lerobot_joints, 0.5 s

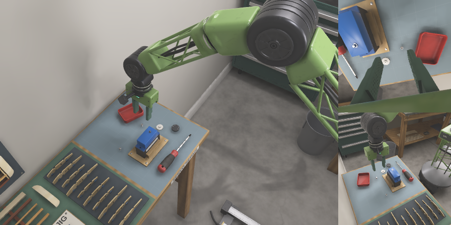R joints 7 46 85 8 48 -89, 966 -81 960, 3 10 -100, 97 -23 0, 48. Torso joints 641. Base. Camera 599 541 1886, 24 -57 -79, -93 -37 -1
{"j1.pos": 6.6, "j2.pos": 45.9, "j3.pos": 85.1, "j4.pos": 7.6, "j5.pos": 48.3, "j6.pos": -88.6, "grip.pos": 46, "t1.pos": 641.0, "forward.pos": 0.0, "left.pos": 0.0, "turn_left.pos": 0.0}

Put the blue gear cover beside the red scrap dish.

{"j1.pos": 1.4, "j2.pos": 42.6, "j3.pos": 92.1, "j4.pos": 0.7, "j5.pos": 45.2, "j6.pos": -78.8, "grip.pos": 50, "t1.pos": 640.9, "forward.pos": -0.1, "left.pos": 0.1, "turn_left.pos": 0.0}
